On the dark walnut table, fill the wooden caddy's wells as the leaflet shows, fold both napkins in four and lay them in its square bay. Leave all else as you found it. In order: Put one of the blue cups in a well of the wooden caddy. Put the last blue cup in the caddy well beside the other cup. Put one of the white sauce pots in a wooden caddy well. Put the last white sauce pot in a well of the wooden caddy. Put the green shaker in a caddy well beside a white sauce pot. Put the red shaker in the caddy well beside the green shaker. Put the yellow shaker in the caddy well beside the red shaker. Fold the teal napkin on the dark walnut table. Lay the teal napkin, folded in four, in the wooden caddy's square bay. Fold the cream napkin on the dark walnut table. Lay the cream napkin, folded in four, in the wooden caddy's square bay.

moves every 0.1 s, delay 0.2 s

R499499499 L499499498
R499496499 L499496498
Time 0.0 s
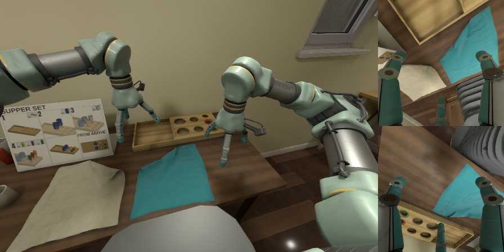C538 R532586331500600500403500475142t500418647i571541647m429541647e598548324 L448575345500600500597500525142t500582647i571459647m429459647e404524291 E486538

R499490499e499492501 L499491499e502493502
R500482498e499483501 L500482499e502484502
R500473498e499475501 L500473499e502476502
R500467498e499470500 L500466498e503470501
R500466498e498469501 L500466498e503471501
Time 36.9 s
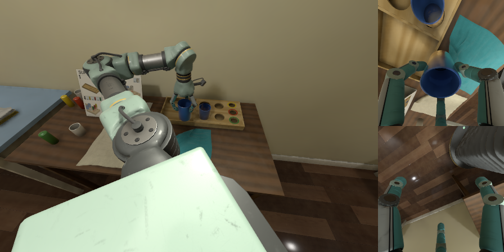C550 R607582219500600500457500590142t500418647i571541647m429541647e613544153 L492608371500600501577501437063t500538646i535480646m466480646e424556353 E565550

hold
hold
hold
hold
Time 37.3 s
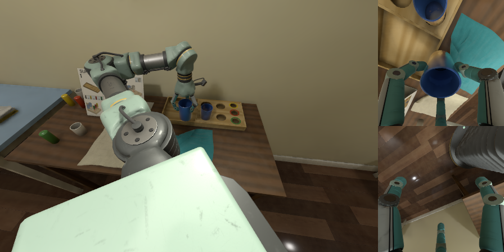C550 R608582219500600500457500590142t500418647i571541647m429541647e614544152 L494609371500600500577500437063t500538646i535480646m466480646e426556353 E565550

hold
hold
Lm527517489
hold
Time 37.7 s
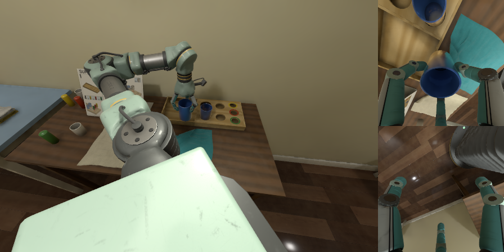C550 R608582219500600500457500590142t500418647i571541647m429541647e614544152 L493609371500600500577500437063t500538646i535480646m466480646e426556353 E565550

hold
L504495504
L508491510500499500500
L518485523
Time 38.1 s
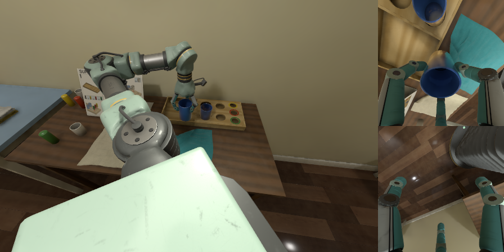C550 R608582219500600500457500590142t500418647i571541647m429541647e614544153 L494608371500600500577500437063t500538646i535480646m466480646e426556353 E565550

L527480533500498500500
L535478542500497500500
L539479547
L540482550501497500500
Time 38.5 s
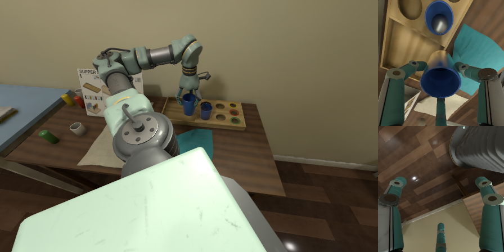C550 R608582219500600500457500590142t500418647i571541647m429541647e614544153 L501603381500600500579500438063t500538646i535480646m466480646e435554359 E565550

L540486551501497500500
L540493550501497500500
L538500547501497500500
L533513540
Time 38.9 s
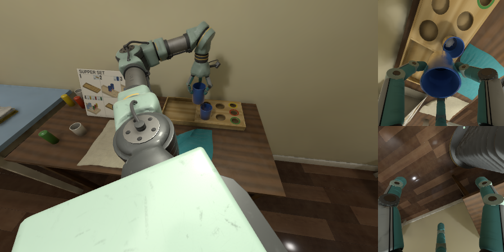C550 R608582219500600500457500590142t500418647i571541647m429541647e614544152 L514599398500600500581500441063t500538646i535480646m466480646e452552367 E565550

L527525533501498499500e541503507
L518539523e529508506
L511546514e520511503
L505543507501499500500
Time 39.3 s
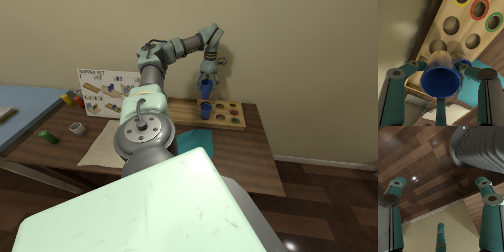C550 R608582219500600500457500590142t500418647i571541647m429541647e613544152 L524607411500600500582500443063t500538646i535480646m466480646e466553370 E565550

L502532502
L500518500
hold
hold
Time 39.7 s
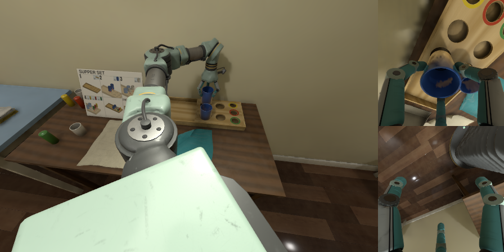C550 R608582219500600500457500590142t500418647i571541647m429541647e614544152 L525619413499600500583500444063t500538646i535480646m466480646e469556371 E565550

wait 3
L500498499
L500499499
L500501499
L500503500
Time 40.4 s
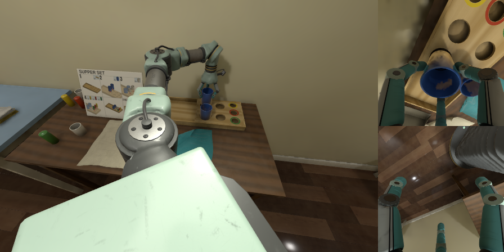C550 R608582219500600500457500590142t500418647i571541647m429541647e614544152 L525620413500600500583500444063t500538646i535480646m466480646e469556371 E565550

L500504500
L500505499
L500505499
L500505498
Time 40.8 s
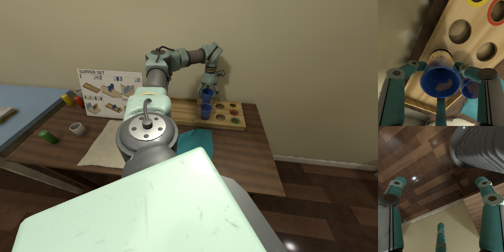C550 R608582219500600500457500590142t500418647i571541647m429541647e614544152 L526622414500600500583500444063t500538646i535480646m466480646e469557371 E565550

L499504499
L499504498
L499504498
L500505498
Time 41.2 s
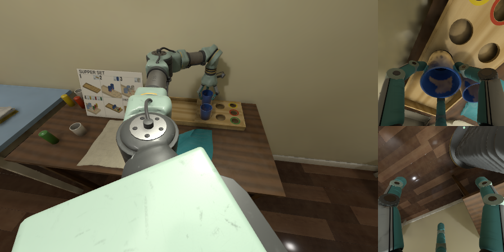C550 R608582219500600500457500590142t500418647i571541647m429541647e614544152 L526624414500600500583500444063t500538646i535480646m466480646e470558371 E565550

L500505498
L500505499
L499505499i472515489m526517489
L499504499
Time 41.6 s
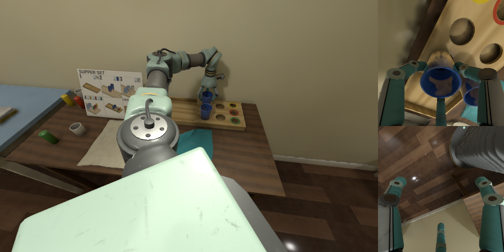C550 R608582219500600500457500590142t500418647i571541647m429541647e614544152 L526627413500600500583500444063t500538646i535480646m466480646e470559371 E565550

L499504499
L499504498
L499505498
L499505498
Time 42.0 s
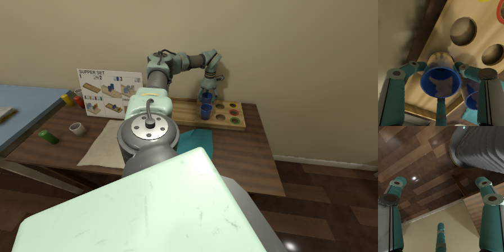C550 R608582219500600500457500590142t500418647i571541647m429541647e614544152 L526629414500600500583500444063t500538646i534480646m465480646e470559371 E565550

L500504499
L500503499
L500503499i473517489m527517489
L499498499
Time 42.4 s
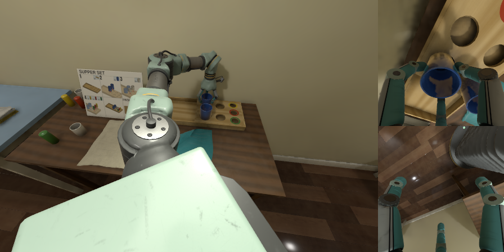C550 R608582219500600500457500590142t500418647i571541647m429541647e614544152 L526631414500600500583500444063t500538646i534480646m465480646e470560371 E565550

hold
hold
hold
L499498498
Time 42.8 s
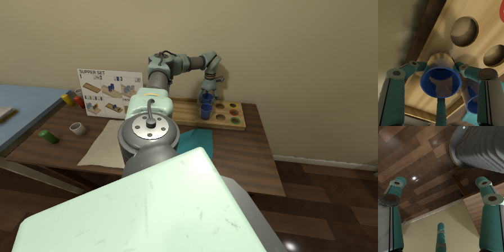C550 R608582219500600500457500590142t500418647i571541647m429541647e614544152 L526630414500600500583500444063t500538646i534480646m465480646e471560371 E565550

hold
Lt500487497i483510495m517510495
Lt500498500i497502500m503502500
Lt500501500i501500500m499500500
Lt500502500i502499500m498499500
Lt500503500i503499500m497499500
Lt500506500i505497500m495497500
Lt500508500i506497500m494496500
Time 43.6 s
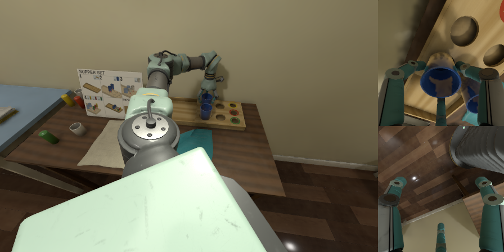C550 R608582219500600500457500590142t500418647i571541647m429541647e614544152 L526630414500600500583500444069t500541646i537478646m462479646e470560371 E565550

Lm496497500
hold
hold
hold
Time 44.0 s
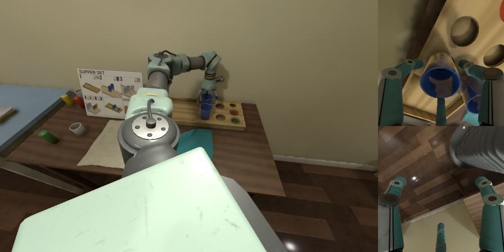C550 R608582219500600500457500590142t500418647i571541647m429541647e614544152 L526630414500600500583500444082t500549646i542476646m457476646e470560371 E565550

hold
L499491499
L499481499
L500463499
L500447498t500497500i497502500m503502500
L500435498t500494500i492504500m508504500
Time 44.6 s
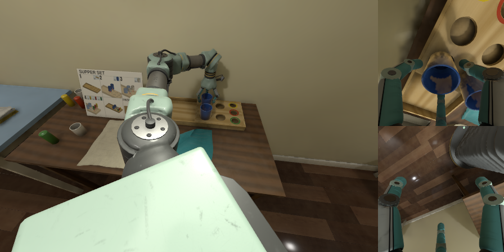C550 R608582219500600500457500590142t500418647i571541647m429541647e614544152 L526624414500600500583500444082t500549646i542476646m457476646e470558371 E565550

L499429498t500497500i497501500m503501500
L499427498t500492499i491505499m509505499
L499426499t500501500i502499500m498499500
L500426498
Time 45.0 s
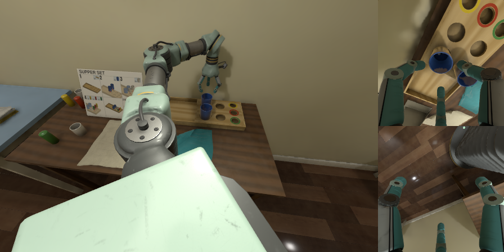C550 R608582219500600500457500590142t500418647i571541647m429541647e614544152 L526604414500600500582500443070t500543646i537478646m463478646e469552371 E565550

L500426498
L499429495e516462497
L498434490500501500500e509459494
L494444480e497463493
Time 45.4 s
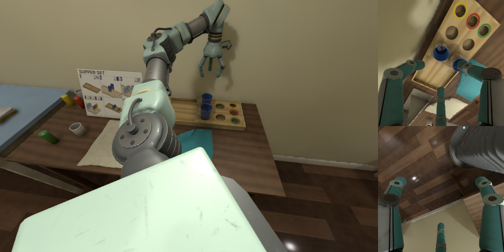C550 R608582219500600500457500590142t500418647i571541647m429541647e614544152 L526581413500600500582500443075t500545646i539477646m461477646e473542370 E565550

L490454469e486471493
L485469456500501500500e473483493
L482482445500502500500e466495494
L481494438
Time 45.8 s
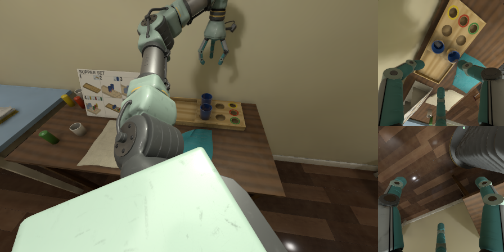C550 R608582219500600500457500590142t500418647i571541647m429541647e613544152 L523565405500600501582500443075t500545646i539477646m461477646e469532368 E565550

L482502437499503500500
L484514443
L486525452499502500500
L489539464
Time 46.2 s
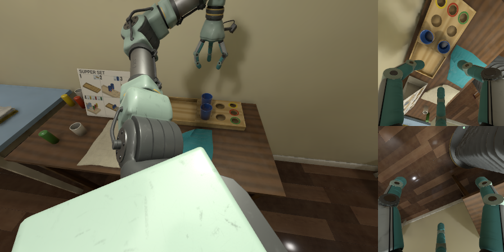C550 R608582219500600500457500590142t500418647i571541647m429541647e614544153 L518565386500600501580500440075t500545646i539477646m461477646e457536367 E565550

L492551474
L494559483
L496560488
L497550492
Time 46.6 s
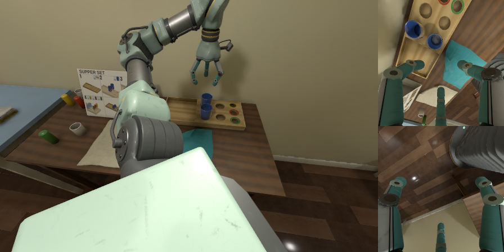C550 R608582219500600500457500590142t500418647i571541647m429541647e614544153 L516580376500600500580500439075t500545646i539477646m461477646e451547366 E565550

L498536494
L499520496
hold
hold
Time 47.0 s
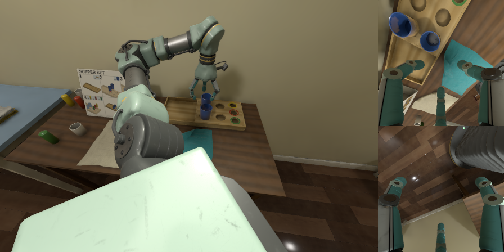C550 R608582219500600500457500590142t500418647i571541647m429541647e614544152 L515595374500600500580500440075t500545646i539477646m461477646e447552365 E565550

hold
hold
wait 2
B496503501
B488508502
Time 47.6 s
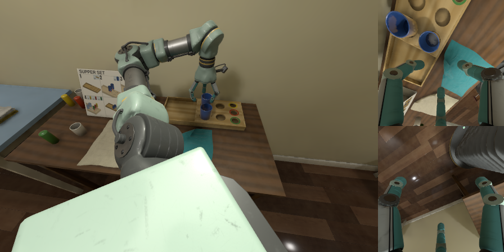C550 R608582219500600500457500590142t500418647i571541647m429541647e614544152 L515595374500600500580500440075t500545646i539477646m461477646e447552365 E565550

B479514503
B470519505
B463524506
B457528507
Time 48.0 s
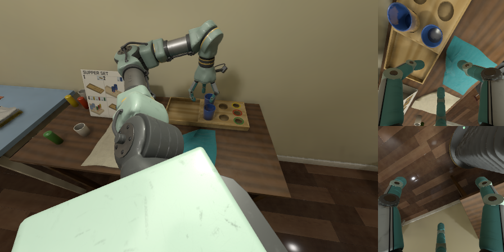C550 R607582219499600500457500590142t500418647i571541647m429541647e612544152 L514595374500600500580500440075t500545646i539477646m461477646e444553365 E565550

L498499501500501500500 B452532508
B447534509
B445536509
B444537509
